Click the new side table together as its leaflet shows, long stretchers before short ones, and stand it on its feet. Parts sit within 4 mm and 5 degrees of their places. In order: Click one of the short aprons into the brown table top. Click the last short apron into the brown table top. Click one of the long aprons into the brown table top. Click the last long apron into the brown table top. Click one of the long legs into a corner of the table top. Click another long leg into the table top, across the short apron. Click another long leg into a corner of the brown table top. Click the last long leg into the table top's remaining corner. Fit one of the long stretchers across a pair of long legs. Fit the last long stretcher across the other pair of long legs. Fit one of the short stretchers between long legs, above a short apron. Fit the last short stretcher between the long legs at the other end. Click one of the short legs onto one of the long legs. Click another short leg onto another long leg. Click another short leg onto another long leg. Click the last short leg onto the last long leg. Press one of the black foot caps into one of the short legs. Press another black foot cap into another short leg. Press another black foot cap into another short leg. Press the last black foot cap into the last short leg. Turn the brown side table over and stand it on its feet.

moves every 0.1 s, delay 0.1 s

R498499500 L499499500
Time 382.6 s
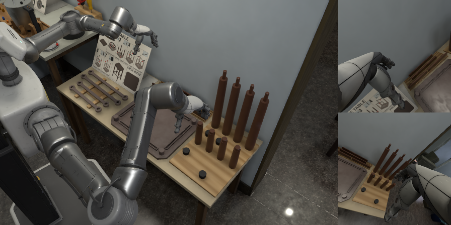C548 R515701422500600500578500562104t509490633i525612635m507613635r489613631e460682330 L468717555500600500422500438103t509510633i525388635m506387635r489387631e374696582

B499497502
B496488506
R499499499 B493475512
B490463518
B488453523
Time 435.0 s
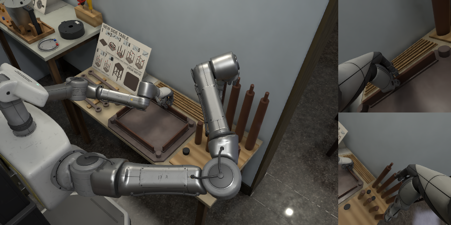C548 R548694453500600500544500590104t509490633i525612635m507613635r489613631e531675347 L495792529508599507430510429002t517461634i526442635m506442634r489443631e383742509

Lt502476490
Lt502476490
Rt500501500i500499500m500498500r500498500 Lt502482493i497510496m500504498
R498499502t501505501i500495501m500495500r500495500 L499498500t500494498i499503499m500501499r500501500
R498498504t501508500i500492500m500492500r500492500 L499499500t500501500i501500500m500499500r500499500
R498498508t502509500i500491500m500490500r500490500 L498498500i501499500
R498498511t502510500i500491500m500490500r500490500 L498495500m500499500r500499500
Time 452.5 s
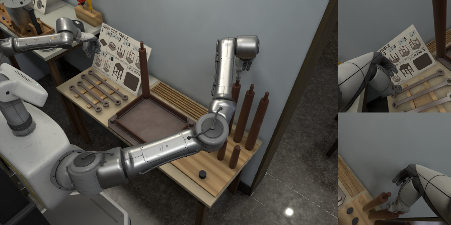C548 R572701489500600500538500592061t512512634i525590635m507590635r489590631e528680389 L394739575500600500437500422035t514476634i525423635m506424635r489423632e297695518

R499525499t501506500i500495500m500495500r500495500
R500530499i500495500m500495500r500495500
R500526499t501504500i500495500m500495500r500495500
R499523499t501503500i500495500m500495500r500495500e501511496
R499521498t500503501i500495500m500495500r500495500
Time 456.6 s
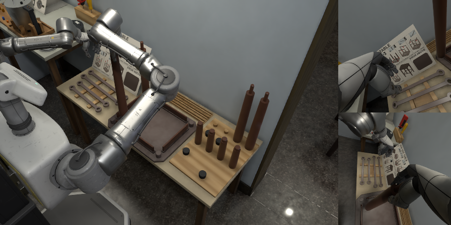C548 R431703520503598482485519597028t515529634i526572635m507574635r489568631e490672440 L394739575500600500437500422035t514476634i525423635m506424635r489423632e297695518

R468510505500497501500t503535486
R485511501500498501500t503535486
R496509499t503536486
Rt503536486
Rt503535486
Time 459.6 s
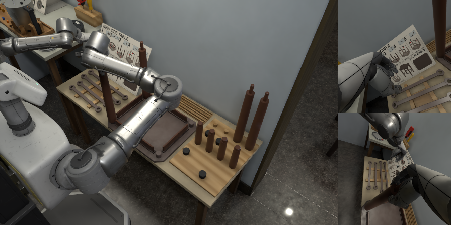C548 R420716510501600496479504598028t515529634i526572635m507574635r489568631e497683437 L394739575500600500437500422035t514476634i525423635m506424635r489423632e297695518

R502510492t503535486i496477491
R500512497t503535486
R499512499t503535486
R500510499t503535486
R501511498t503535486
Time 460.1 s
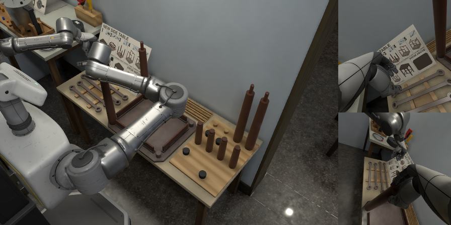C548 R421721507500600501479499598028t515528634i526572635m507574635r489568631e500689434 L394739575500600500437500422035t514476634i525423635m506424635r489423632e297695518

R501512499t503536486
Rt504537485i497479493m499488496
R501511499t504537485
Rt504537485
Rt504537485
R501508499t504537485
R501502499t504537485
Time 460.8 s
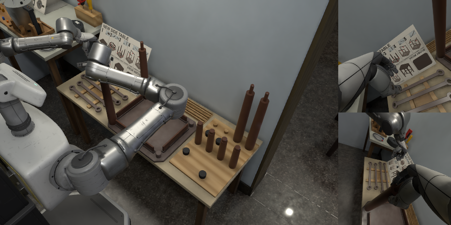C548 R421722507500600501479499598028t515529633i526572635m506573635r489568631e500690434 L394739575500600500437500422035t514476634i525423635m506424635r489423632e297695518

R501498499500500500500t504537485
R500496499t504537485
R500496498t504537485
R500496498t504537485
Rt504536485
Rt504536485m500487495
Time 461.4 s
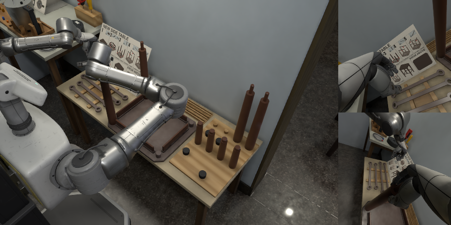C548 R421721507500600501479499598028t515529634i526572635m506574635r489568631e500689434 L394739575500600500437500422035t514476634i525423635m506424635r489423632e297695518

Rt504536485
R500497499t502519495i498489497m500493498
R500499499t500501500i500500501m499500500
Rt500499500i500501500m500501500r500501500
R501498498
R501492498t500500499i500500499m500501499r500502500
R500482498i500501500m500501500r500502500
R500467499t499496500i500504500m500505500r500505500
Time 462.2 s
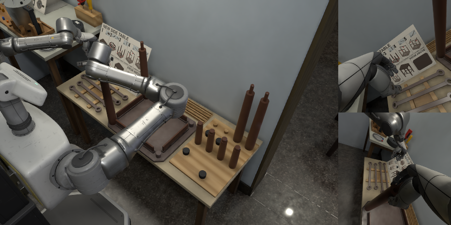C548 R421720507500600501479499598033t515526634i526575636m506576636r489569631e500688434 L394739575500600500437500422035t514476634i525423635m506424635r489423632e297695518

R500451499t499493500i499508499m500507500r500512500e496466500
R511448497500501500500t498491501i499510500m500509500r500512500
R529456493500504500500t498490500i499510500m501510500r500513500
R548472490500506500500t499492500i500507500r500510500
R560487489500507500500m500503500
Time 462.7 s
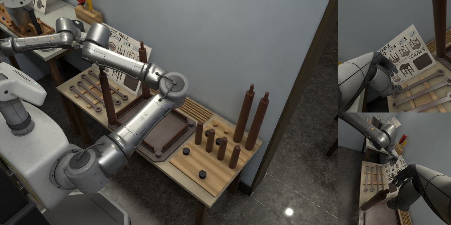C548 R426698506500600501481499598054t513517634i525586636m506587636r489584632e502674431 L394739575500600500437500422035t514476634i525423635m506424635r489423632e297695518

R565496488500507500500i500501500
R566498488500507500500
R565499488499508500500
R565499488499508499500
R566498488499508499500
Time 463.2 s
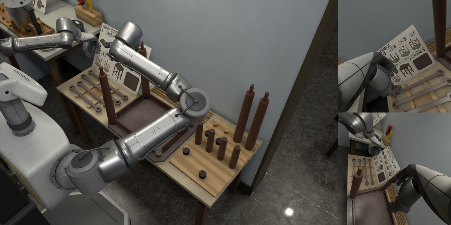C548 R459695500499600501494499600062t512512634i525590635m506590636r489590632e518676412 L394739575500600500437500422035t514476634i525423635m506424635r489423632e297695518

R566498488500508499500e518502465
R566499488500508500500e516502465
R566499488500508500500
R565498488500508499500
R565498488500508499500
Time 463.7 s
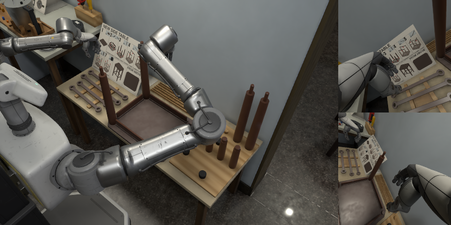C548 R494695494499600501509499600062t512512634i525590635m506590636r489590632e527678393 L394739575500600500437500422035t514476634i525423635m506424635r489423632e297695518

R566499488500508499500
R566499488500508499500
R565499488500507499500
R565498488500507500500
R566498488500508500500e501497493
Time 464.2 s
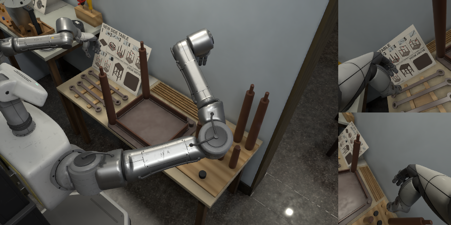C548 R529694487500600500522500597062t512512634i525590635m506590636r489590632e531679381 L394739575500600500437500422035t514476634i525423635m506424635r489423632e297695518

R565499488500508499500
R565499488500508498500
R565498488500508499500
R563498489500508499500
R559500490500508498500
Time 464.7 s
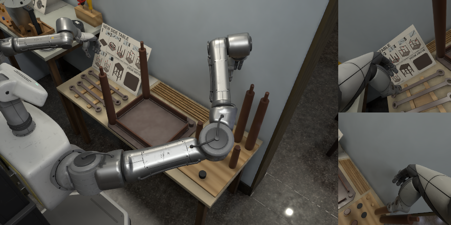C548 R564694481499600500536501593062t512512634i525590635m506590636r489590632e531678380 L394739575500600500437500422035t514476634i525423635m506424635r489423632e297695518

R546506492500506498500
R528514495
R513517497500502499500
R504514499
R499508500
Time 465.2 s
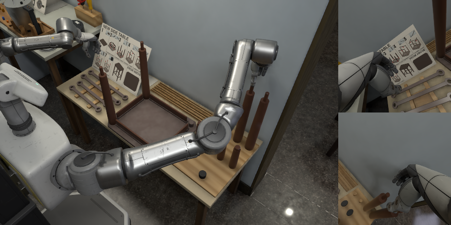C548 R585699477499600500544501590062t512512634i525590635m506590636r489590632e530679385 L394739575500600500437500422035t514476634i525423635m506424635r489423632e297695518

hold
R499499499
hold
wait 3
R498499499
hold
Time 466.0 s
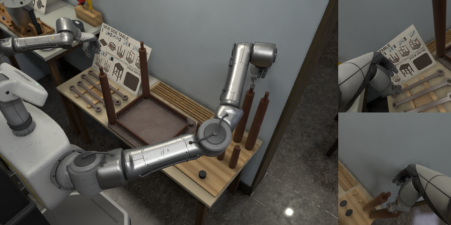C548 R585701477500600500544501590062t512512634i525590635m506590636r489590632e530680385 L394739575500600500437500422035t514476634i525423635m506424635r489423632e297695518

hold
hold
R499513499t501504500i500496500m500496500r500497500
R499526499t501506501i500495500m500495500r500495500e502513494
R500530499i500495500m500495500r500495500
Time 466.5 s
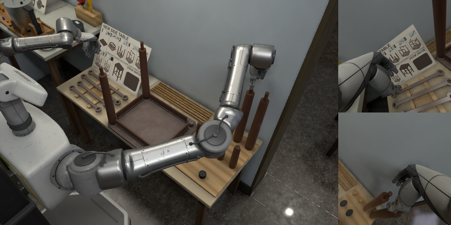C548 R585705477500600499544501590057t513514634i525587635m506588636r489588632e530681384 L394739575500600500437500422035t514476634i525423635m506424635r489423632e297695518

R500526498501500499500t501504500i500495500m500495500r500495500
R499524499t501504500i500495500m500495500r500495500
R499521499t501504500i500495500m500495500r500495500
R499518499t501504500i500495500m500495500r500495500
R499515499t501504500i500495500m500495500r500494500
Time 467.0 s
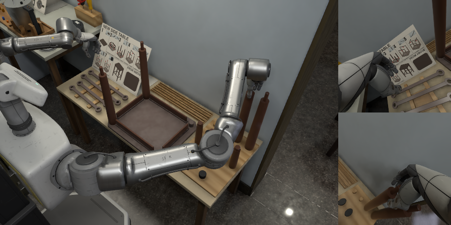C548 R585718477501600500544500590042t514521634i525579635m506579636r489580632e532688380 L394739575500600500437500422035t514476634i525423635m506424635r489423632e297695518

R499510499t501504500i500495500m500495500r500494500
R499506499t501504500i500495500m500494500r500494500
R499503499t501504500i500495500m500494500r500494500
Rt500501500i500499500m500499500r500494500
Rt501515496i499493498m500497498
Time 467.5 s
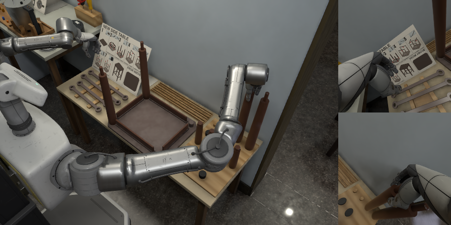C548 R585722477501600500544499590032t514524635i525572636m506572636r489570632e532691379 L394739575500600500437500422035t514476634i525423635m506424635r489423632e297695518

Rt503530490i498485495m500493496
Rt504539484i497479492m500488495
Rt504536486
R500498499t504536486i497477492m500486496
R500488499t502529490i498481494m500488496
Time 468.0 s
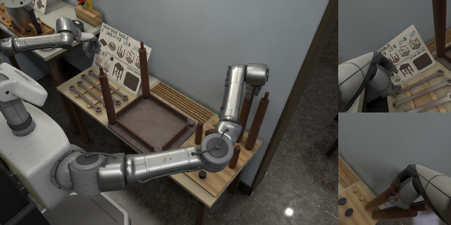C548 R585722477501600500544499590028t515529633i525573635m506573635r489567632e532691379 L394739575500600500437500422035t514476634i525423635m506424635r489423632e297695518

R498474500t502525492i499483495m500490497
R491456502500498500500t502527491i499482494m500489496
R481449507499494501500t502527491e494472517
R462461516498489501500t502531489i497480494m500488496
R445480524497485501500t503534487i496479493m500487496
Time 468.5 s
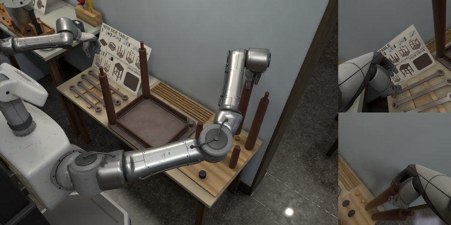C548 R579705480500600500539500592028t515528634i526572635m506573635r489567632e531683382 L394739575500600500437500422035t514476634i525423635m506424635r489423632e297695518

R437494528497482502500t503536486i496477492m500486495
R435498528496481502500t503536486
R433499523496481502500t503536486e493498523
R431499517497480502500t503536486e494498518
R430499505497480503500t503536486
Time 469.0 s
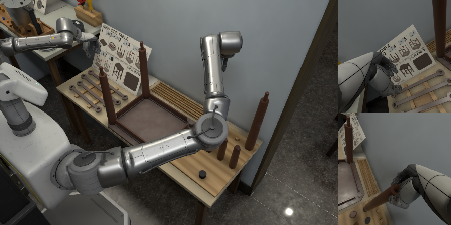C548 R546702494499600493507507599028t515529634i525573635m506573636r489567632e528681391 L394739575500600500437500422035t514476634i525423635m506424635r489423632e297695518

R431500493496479503500t503536486
R434500480496480503500t503536486
R436501470496480503500t503536486
R439501464496481503500t503536486
R441500462496481503500t503536486e504501487
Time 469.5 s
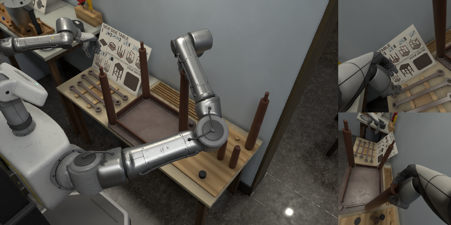C548 R510703487500599486470513595028t515529634i525572635m506573636r489567632e529682390 L394739575500600500437500422035t514476634i525423635m506424635r489423632e297695518

R443500461496482503500t503536486
R447501463496484503500t503536486
R459506471496487503500t502536486
R473510481497491502500t502536486
R486512490t502536486
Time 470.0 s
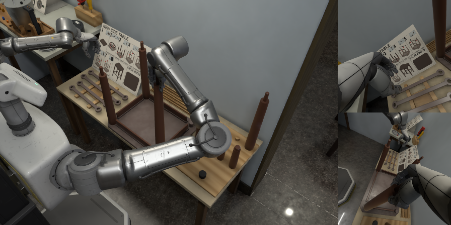C548 R484705470502598481445517582028t515528634i525572635m506573636r489567632e530683385 L394739575500600500437500422035t514476634i525423635m506424635r489423632e297695518

R495510495499499502500t502536486
R499505497t502536486
R500501498t502536486
Rt502536486
Rt502536486
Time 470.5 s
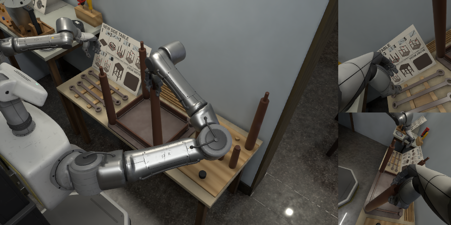C548 R482708468501598480443517580028t515528634i525572635m506573636r489567632e530685384 L394739575500600500437500422035t514476634i525423635m506424635r489423632e297695518

Rt502536486
Rt502536486
Rt502536486
R501499498t502536486
Rt502536486
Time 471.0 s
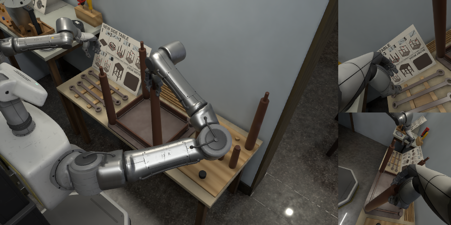C548 R482708468501598480443517580028t515528634i525572635m506573636r489567632e530685384 L394739575500600500437500422035t514476634i525423635m506424635r489423632e297695518

Rt501536486
R500499499t501536486
Rt501536486
R501504500t501536486
R502512501t501536486
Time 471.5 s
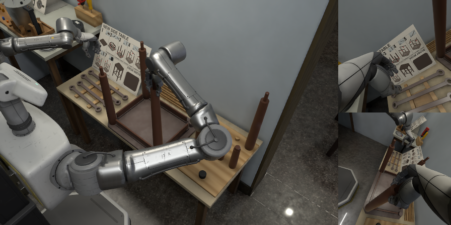C548 R482709468501598480443517580028t515528634i525572635m506573636r489567632e531685384 L394739575500600500437500422035t514476634i525423635m506424635r489423632e297695518

R501516500501500501500t501536486
R500514499t501535486
R501509497t501535486
R501503494t501536486
R501500491t501535486
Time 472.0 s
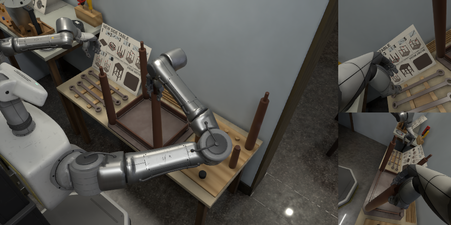C548 R483716469500598481443516580028t515528634i525572635m506573636r489567632e531690383 L394739575500600500437500422035t514476634i525423635m506424635r489423632e297695518

R500500488501500500500t501535486
R501500485503500500500t501535486
R502499481505500500500t501535486
R502499477507500501500t501535486
R503500474509500501500t500536486
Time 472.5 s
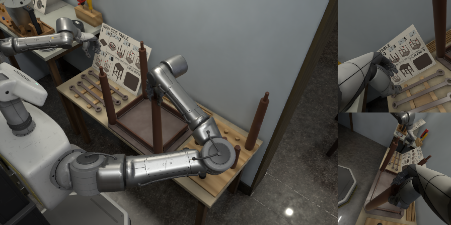C548 R483716462500599487443511581028t515528634i525572635m506573635r489567632e533691375 L394739575500600500437500422035t514476634i525423635m506424635r489423632e297695518

R503502474510499501500t500535486
R502504477508499501500t500535486
R501508484505500501500t500535486
R500511492t500535486e500504486
R500512498t500535486
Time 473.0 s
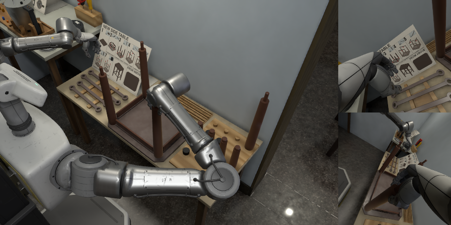C548 R484719452499600501442499582028t515528634i525572635m506573635r489567632e533693355 L394739575500600500437500422035t514476634i525423635m506424635r489423632e297695518

R500511500t500535486
R500510499t500535486
R500511498t500535487
R500512498t504537485i498478492m500487495
Rt504537485m500488496
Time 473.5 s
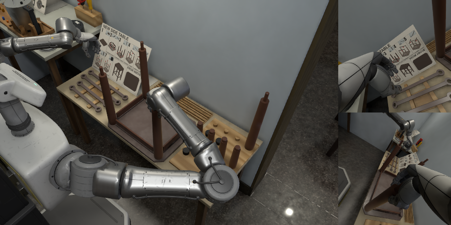C548 R484722452499600502442498582028t515528634i525572635m506573635r489567632e533695354 L394739575500600500437500422035t514476634i525423635m506424635r489423632e297695518

R501511499t504537485
Rt504537485
Rt504537486
R501508499t504537486
R500502499t504537486
R500499498500500500500t504537486
R500497498t504537486
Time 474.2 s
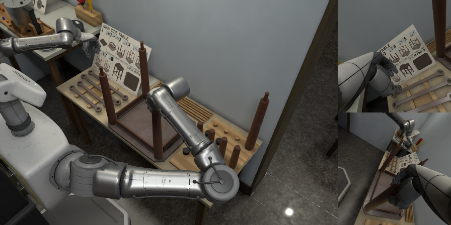C548 R484722452499600501442499582028t515529633i526572635m506573635r489567632e533695354 L394739575500600500437500422035t514476634i525423635m506424635r489423632e297695518

R500496499t504537485
Rt504536485m500487495
Rt504536485
Rt504536485
Rt504536485
R499498499t502519495i498489497m500493498
R499500499t500500499i500499500m500499500
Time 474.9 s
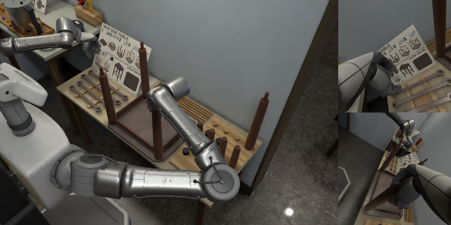C548 R484721452499600501443499582028t515529634i526572635m506573636r489567632e533694353 L394739575500600500437500422035t514476634i525423635m506424635r489423632e297695518

Rt500499500i500501500m500501500r500501500
R500498499
R500492498t500501500i500501500m500501500r500502500
R500481498t500501500i500501500m500501500r500502500
R500466499t499496500i500505500m500505500r500505500
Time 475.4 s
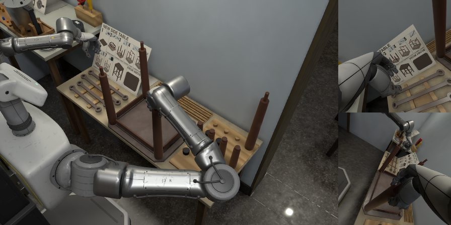C548 R484719451499600501442498582033t515526634i526575636m506575636r489569632e533694354 L394739575500600500437500422035t514476634i525423635m506424635r489423632e297695518

R500450500t499492500i499508500m500509499r500511500
R512448501500504500500t498491500i499510500m500510500r500515500
R532458503500512500500t498491500i499510500m501509500r500513500
R551474505500518500500t499493500m501506500r500510500
R562488507500522500500
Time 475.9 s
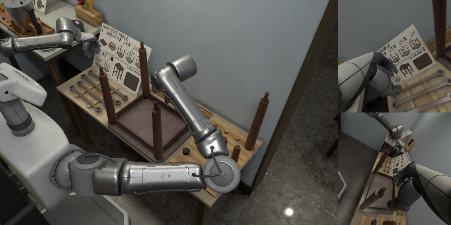C548 R493697453499600502452498588056t513515634i525587636m506588636r489586632e533683355 L394739575500600500437500422035t514476634i525423635m506424635r489423632e297695518

R568496508500524500500
R569499508500525500500
R568500508500525499500
R568499508499525498500e500497504
R568499509499525498500
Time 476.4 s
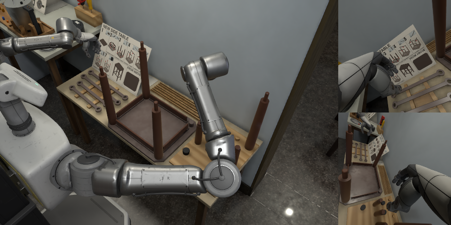C548 R528695457498600501493499600061t512512634i525589636m507590635r489590632e532681351 L394739575500600500437500422035t514476634i525423635m506424635r489423632e297695518

R568499509500525498500
R568500508500525498500
R568499508500525498500
R568499509500525498500
R568500509500525498500
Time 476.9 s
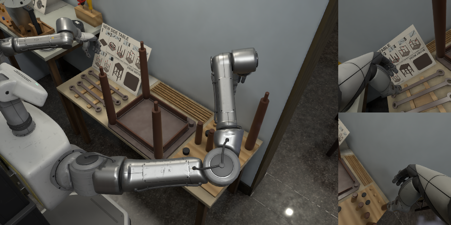C548 R564694461498600500538500593061t512512634i525589636m507590635r489590632e533680359 L394739575500600500437500422035t514476634i525423635m506424635r489423632e297695518

R566500508500524498500
R563500508500523498500
R550506506500519498500
R532516504499512497500
R517519501499506497500
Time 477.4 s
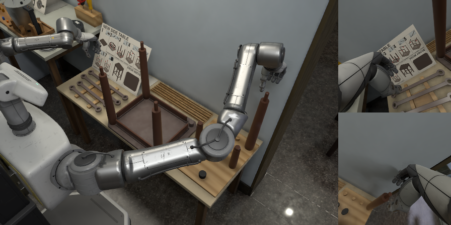C548 R595695465497600500570501572061t512512634i525589636m507590635r489590632e531678379 L394739575500600500437500422035t514476634i525423635m506424635r489423632e297695518

R506516499
R501509499e500504498
hold
R499500499
hold
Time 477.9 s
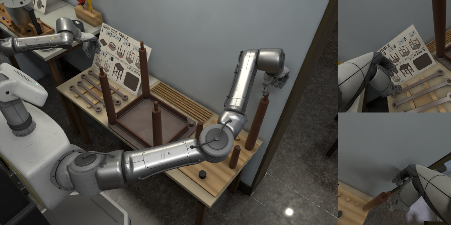C548 R598701465500600500572501570061t512512634i525589636m507590635r489590632e531680380 L394739575500600500437500422035t514476634i525423635m506424635r489423632e297695518

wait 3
R498499499
hold
R499499499
hold
hold
R499512500t501505500i500497500m500496500r500497500
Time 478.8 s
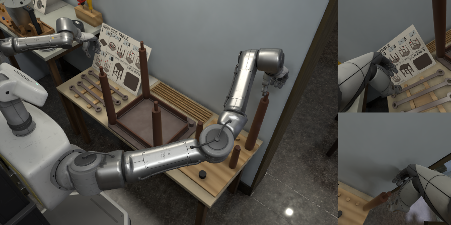C548 R598701465500600500572500570061t512512634i525589636m507590635r489590632e531680380 L394739575500600500437500422035t514476634i525423635m506424635r489423632e297695518

R499525500501501500500t501506500i500495500m500495500r500495500
R500530499i500495500m500495500
R500526498t501504500i500495500m500495500r500495500
R499523499t501503500i500495500m500495500r500495500
R499521499t501503500i500495500m500495500r500494500
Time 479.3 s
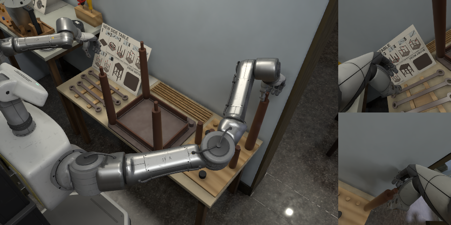C548 R598712465500600500572500569049t513518634i525583636m507584635r489585632e532687377 L394739575500600500437500422035t514476634i525423635m506424635r489423632e297695518

R499518499t501503500i500494500m500495500r500494500
R500514499t501503500i500494500m500495500r500494500
R500510499t501503500i500494500m500495500r500494500
R499507499t501504500i500494500m500495500r500494500
R499503499i500494500m500495500r500494500
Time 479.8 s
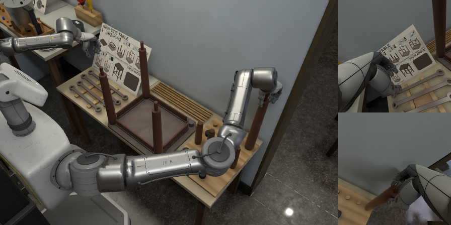C548 R598721466500600500572500569036t514523634i525574636m507576635r489575632e532692375 L394739575500600500437500422035t514476634i525423635m506424635r489423632e297695518

Rt500499500i500499500m500494500r500494500
Rt500508499i499495499m500498499
Rt502524494i498488496m500496498
Rt504538487i498481493m499492496
Rt504538486i498478492m499489496
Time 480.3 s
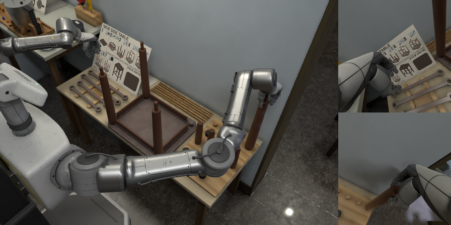C548 R598722466500600500572500569031t514525634i525571636m507572635r489567632e532692375 L394739575500600500437500422035t514476634i525423635m506424635r489423632e297695518

R499498499t504538486i497476491m499486495r500499500
R499489499t504537486r500498500
R499476500t504537486
R494458503t504537486e497478512
R486449509499499500500t504537485e495472519
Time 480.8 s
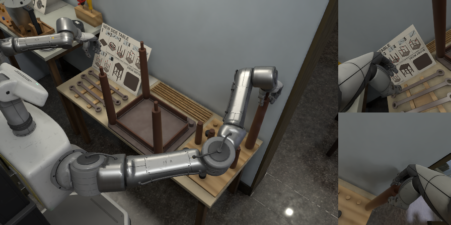C548 R598718466500600500572500569029t515527634i525571636m506572635r489565632e532690376 L394739575500600500437500422035t514476634i525423635m506424635r489423632e297695518

R470460521498497501500t504538485e494478524
R455479534497496503500t504537486
R448494540496496503500t503537486
R446498542496495503500t503537486
R446499541496495503500t503537486
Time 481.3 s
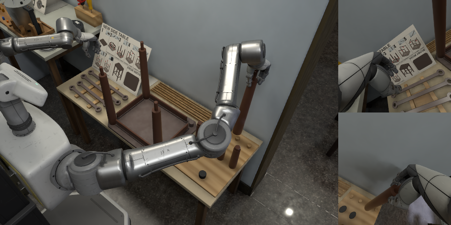C548 R581703479497600496569505572029t515527634i525571636m506572636r489565632e530681387 L394739575500600500437500422035t514476634i525423635m506424635r489423632e297695518

R446499540496495504500t503537486
R446500540496496504500t503537486e482493540
R446500540496496504500t503537486
R449499538497496503500t503537486
R453500535497495503500t503537486
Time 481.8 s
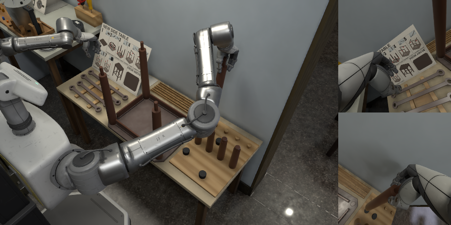C548 R553703501491599488562515577029t515527634i525571636m506572636r489565632e522679406 L394739575500600500437500422035t514476634i525423635m506424635r489423632e297694518

R465505526498497502500t503537486
R477511516499498502500t503537486
R490511506500499501500t502537486
R497508500t502537486
R500504498500500500500t502537486
